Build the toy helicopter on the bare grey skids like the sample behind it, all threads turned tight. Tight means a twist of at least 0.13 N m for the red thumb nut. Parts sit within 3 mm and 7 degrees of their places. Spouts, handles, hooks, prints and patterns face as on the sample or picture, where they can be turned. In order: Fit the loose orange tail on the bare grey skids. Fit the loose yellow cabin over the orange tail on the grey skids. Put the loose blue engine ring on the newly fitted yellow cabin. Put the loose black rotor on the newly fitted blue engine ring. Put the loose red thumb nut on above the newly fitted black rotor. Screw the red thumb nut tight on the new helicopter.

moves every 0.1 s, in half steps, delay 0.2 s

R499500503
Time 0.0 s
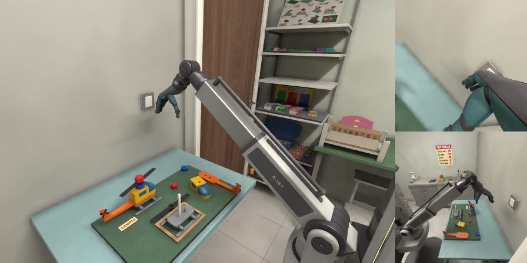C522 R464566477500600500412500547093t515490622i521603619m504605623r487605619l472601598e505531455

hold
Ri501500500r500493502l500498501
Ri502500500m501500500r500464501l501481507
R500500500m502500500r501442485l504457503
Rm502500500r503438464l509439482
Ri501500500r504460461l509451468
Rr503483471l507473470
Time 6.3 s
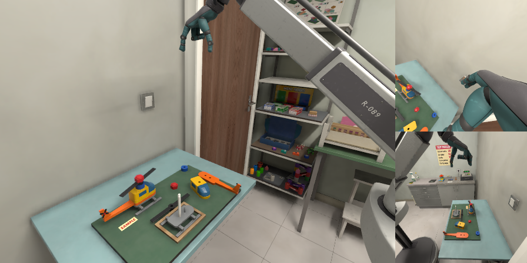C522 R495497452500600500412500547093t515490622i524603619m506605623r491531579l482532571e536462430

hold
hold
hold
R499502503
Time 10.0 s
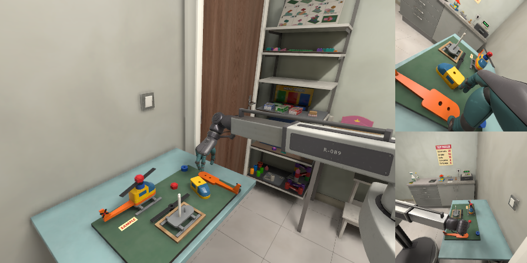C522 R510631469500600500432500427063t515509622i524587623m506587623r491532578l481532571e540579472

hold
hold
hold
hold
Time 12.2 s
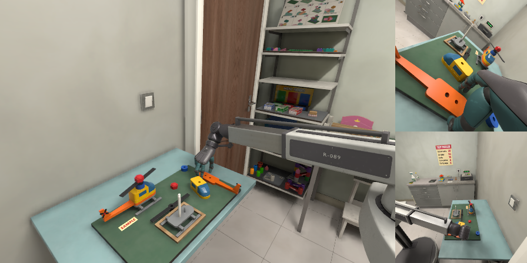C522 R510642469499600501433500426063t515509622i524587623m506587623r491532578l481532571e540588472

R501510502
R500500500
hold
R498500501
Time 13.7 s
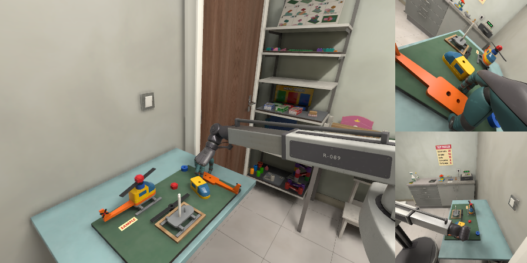C522 R510644469499600501433500426055t515513622i524583623m507582623r491532578l481532571e541589472

Ri500495500m500495500
Ri500495500m500495500
Ri500495500m500495500
Ri500495500m500495500
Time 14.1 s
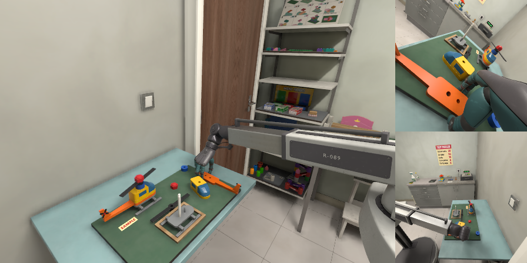C522 R510643469499600501433500426053t515510622i524577623m507578623r491532578l481532571e540589472

Ri500495500m500494500
R501502502i500495500m500494500
Ri500501500m500494500
Ri500501500m500493500
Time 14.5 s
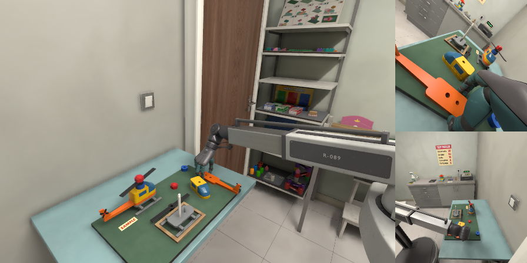C522 R510643469499600500433500426049t515509622i524572623m507575623r491532578l481532571e541589472

Rm500493499
Rm500492499
Rt500503500i500498500m500496499
Rt500514498i499493499m499491497r500499498l501500498
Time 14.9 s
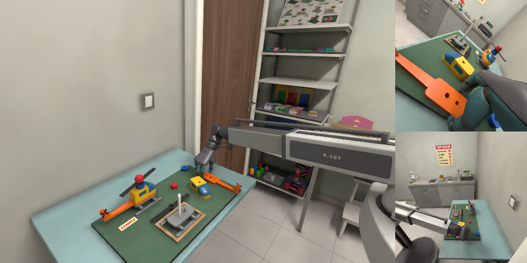C522 R510643469499600500433500426049t515509622i524573623m507572624r491532578l481532571e541589472

Rt501525496i499488498m499486495r500499496l502499496
Rt502529493i498485497m499482493
Ri498484497r500499496l502500496
Rt502529492i498482496m499479493r500499496l502500496
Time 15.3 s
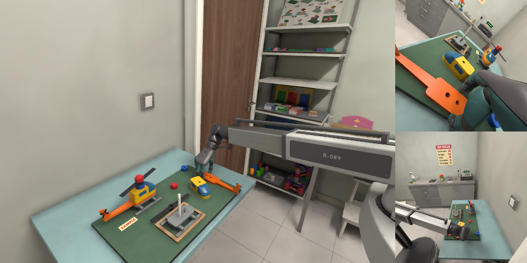C522 R510643469499600500433500426044t515513623i523572623m507572624r491531575l483531567e541589472

Rt501528493r500499496
Rr500499496l501499496
Rm499480493r500499496l500499496
hold
R499500503t501529492r500499496l500500497
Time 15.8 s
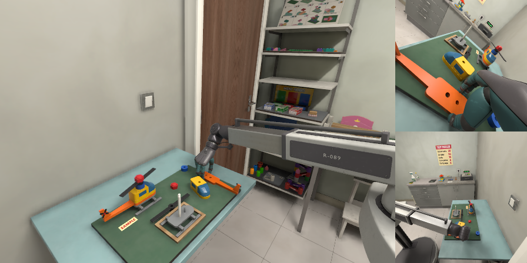C522 R510643469499600501433500426044t516513623i523572623m507572624r492529571l484531562e541589472

R499494503r500499496
R500474500
R499450498r500500496l501501499
R496430489498506501500
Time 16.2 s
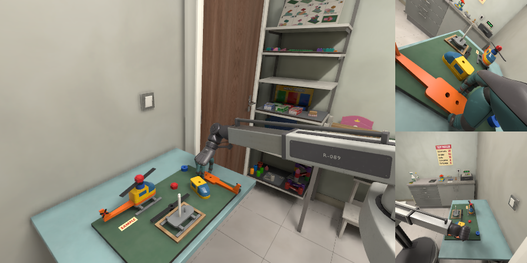C522 R510642469499600501433500426044t516513623i523572623m507572624r492528567l483530558e541587472

R492416475498516501500
R484410455499530498500
R478408431499544498500
R474416418498554501500
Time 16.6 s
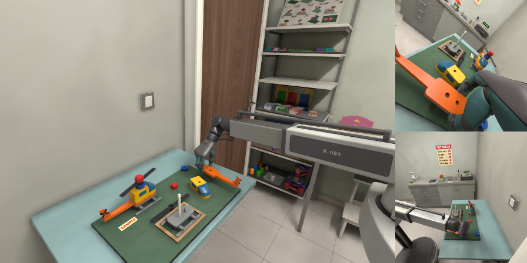C522 R509627465499600500427500432044t516512623i523572623m507571624r492528565l484531557e542572465

R472426412498558501500
R472448412498560501500
R471470410498560501500
R474486418496554501500
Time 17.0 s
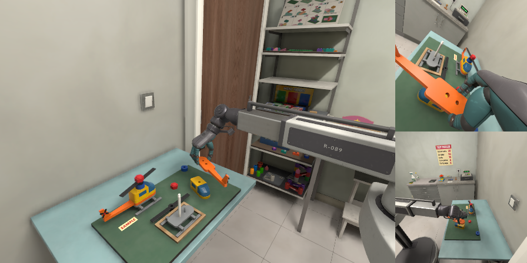C522 R503610448500600500406500465044t516512623i523572623m507571624r492528565l484531557e545559440

R478496431496546501500
R483500451498534501500
R491500474500518500500
R495500491
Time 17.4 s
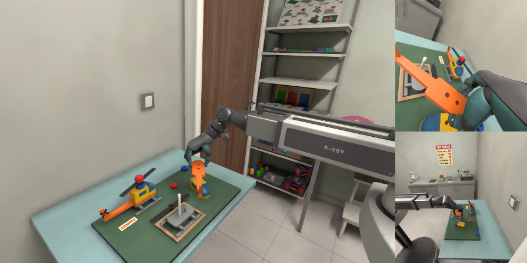C522 R498607431500600498400500502044t516512623i523572623m507571624r492528565l484531557e546557419

hold
hold
R501500502
hold
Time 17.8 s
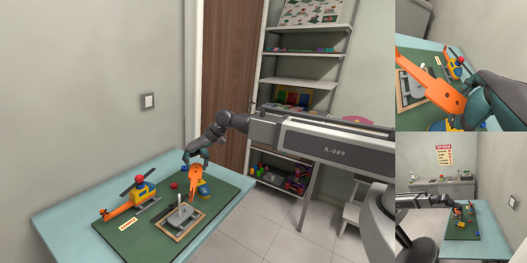C522 R497607429500600498400500507044t516512623i523572623m507571624r492528565l484531557e545557417

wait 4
R499500503500502500500
Rt500529492i499483497r500501498
hold
hold
hold
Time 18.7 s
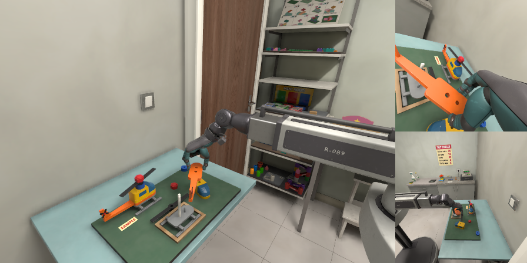C522 R497607429500600499400500508044t515512623i524572623m507572624r492529565l484531556e545557417

R497500497498502501500
R494500487500508500500
R486500467500522500500
R481500445500536500500
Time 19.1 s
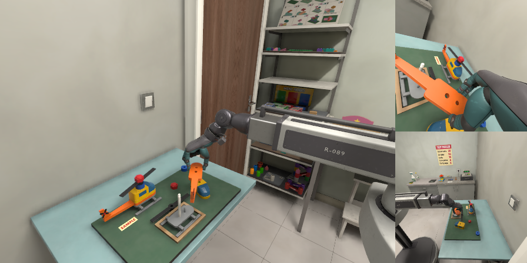C522 R497607428499600498400500509044t514512623i524571623m507572624r492529565l484531556e545557415

R475500426502548499500
R469500417502554499500
R469502424502552499500
R475506434502544499500
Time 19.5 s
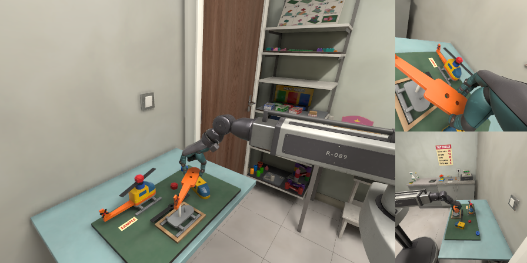C522 R493607416500600500407500537044t514512623i524571623m507572624r492529565l484531556e541557395

R483506457500530500500t503529492m499481494
R491504480500516500500
R496504495
hold
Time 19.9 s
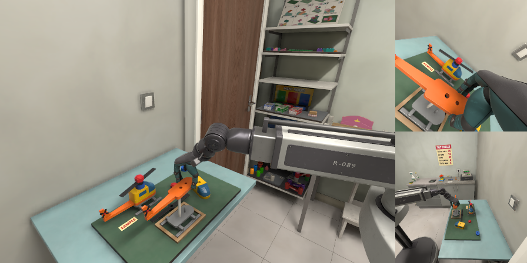C522 R488608404500600501421500561044t515512623i524571623m507572624r492529565l484531556e536558381

R501500502498500501500
hold
hold
hold
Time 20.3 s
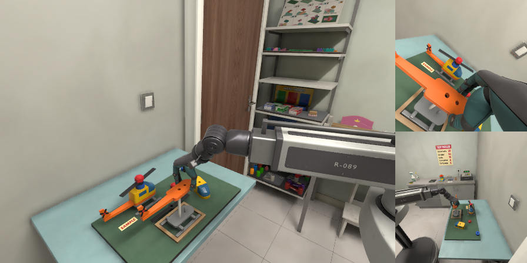C522 R488608403500600501422500562044t515512623i524571623m507572624r492529565l484531556e536558381

hold
R499502503
R498504505498502501500
R498506505496504499500
R499508504
R501508502
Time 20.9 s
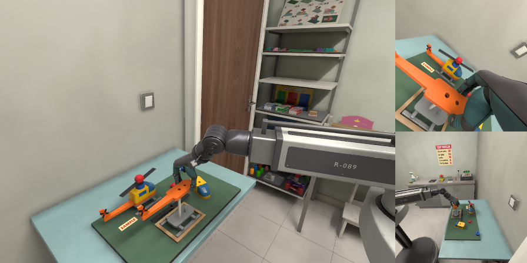C522 R488609403500600500422500563044t515512623i524571623m507572624r492529565l484531556e535559382

R501508502
R499508503
R499508503
R499510503
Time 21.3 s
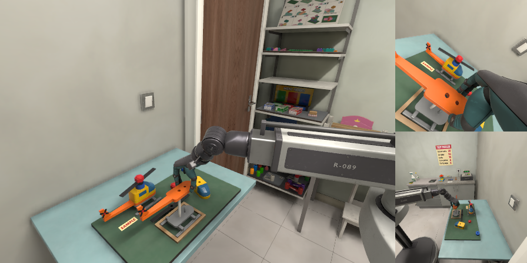C522 R488611403500600499423501564044t515512623i524571623m507572624r492529565l484531556e535560382

R501512502t503529492
R501512502
R501510502
R499510503
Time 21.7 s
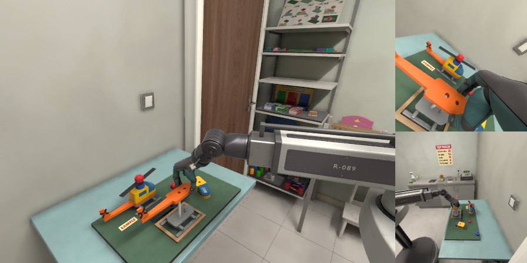C522 R488613403500600499423501564044t516512623i524571623m507571624r492529565l484531556e535562382

R499512503
R499512503
R499498503
hold
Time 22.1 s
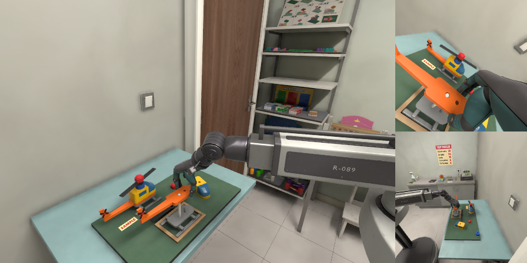C522 R488615404500600499423501563044t516512623i524571623m507571624r492529565l484531556e535564382

hold
R501500502
hold
hold
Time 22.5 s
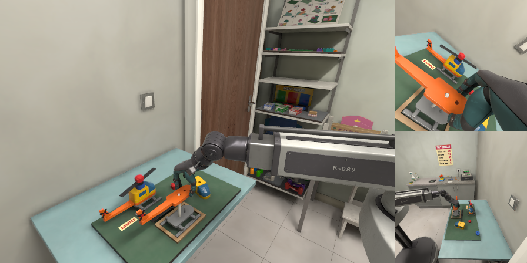C522 R488615404500600499423501564044t516512623i524571623m507571624r492529565l484531556e535563382

hold
R499504503
R499506503
R501508502
R501508502
hold
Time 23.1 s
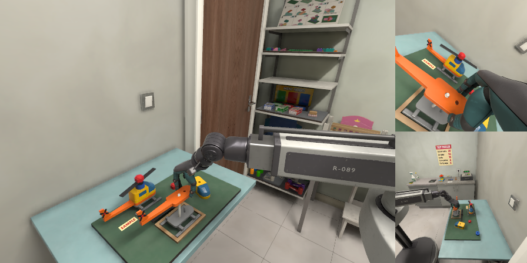C522 R488616404500600499423501564044t516512623i524571623m507571624r492529565l484531556e535564382

hold
hold
R499502503
R499508503
R501510502
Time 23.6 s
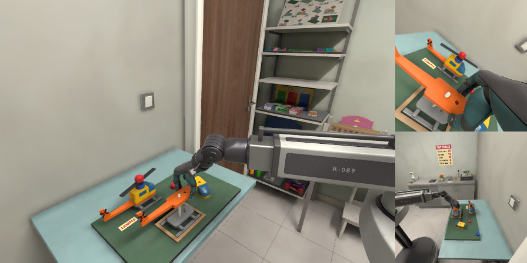C522 R488617404500600499423501564044t516512623i524571623m507571624r492529565l484531556e535565382

R501510502
R499510503
R498510501
R500510500
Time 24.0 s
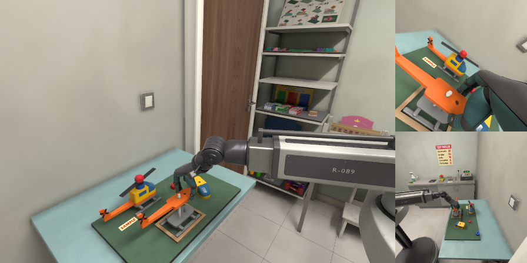C522 R488619404500600499423501564044t516512623i524571623m507571624r492529565l484531556e535567382

R501510502
R499512503
R499512503
R501510502
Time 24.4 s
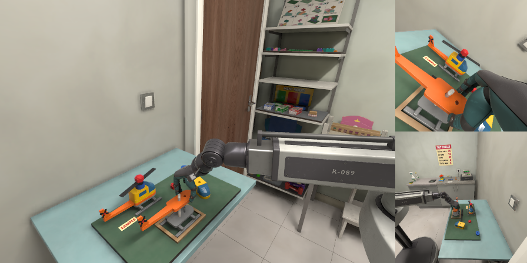C522 R488621403500600499423501564044t516512623i524572623m507571624r492529565l484531556e535568382

R501510502
R499510503
R499510503
R501510502
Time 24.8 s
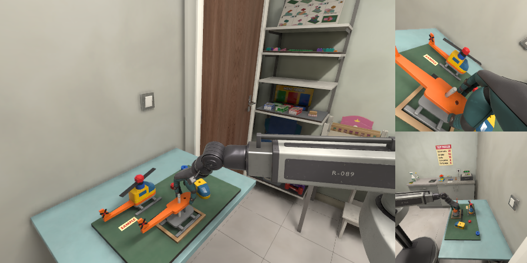C522 R488624403500600499423501564044t516512623i524572623m507571624r492529565l484531556e535570382

R501512502
R499512503
R499510503
R501510502
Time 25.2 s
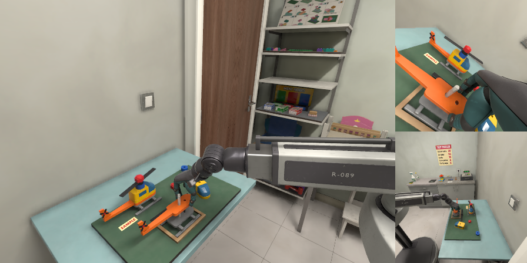C522 R488626403500600499423501564044t516512623i524572623m507571624r492529565l484531556e535572382

R501510502
R499510503
R499510503
R501510502
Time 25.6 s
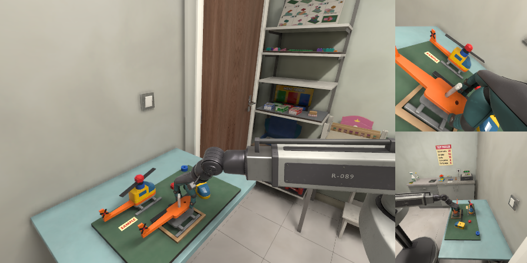C522 R488628403500600499423501564044t516512623i524572623m507571624r492529565l484531556e535574382

R501510502
R501512502
R499512503
R499510503
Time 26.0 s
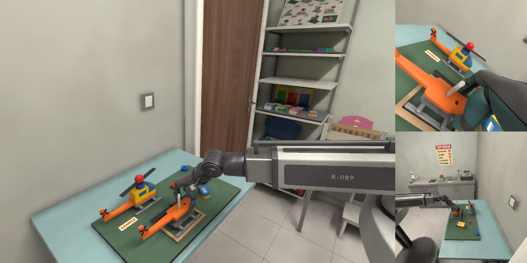C522 R488630403500600499423501564044t516512623i524572623m507571624r492529565l484531556e535576382

R499510503
R501510502
R501510502t501530491
R501510502
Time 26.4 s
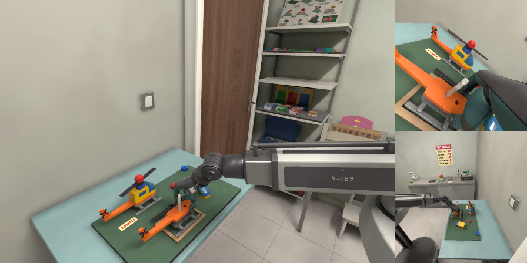C522 R488633404500600499423501564044t516512623i524572623m507571624r492529565l484531556e535578382

R499510503
R498512501
R500512500
R501508502
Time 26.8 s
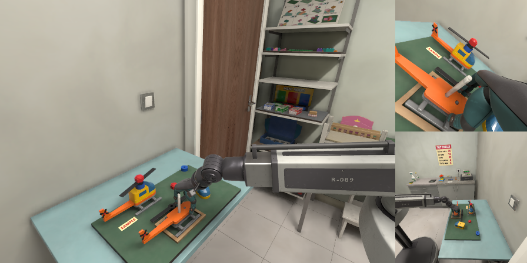C522 R488635403500600499423501564044t516513623i525572623m507572624r492529565l484531556e535580382

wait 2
Rt500524494i498486497m499485495
Rt500509499i499495500m499494499r500500499
Rt500499500i500501500m500501500r500500501l500500501
Rr499500500l499500500
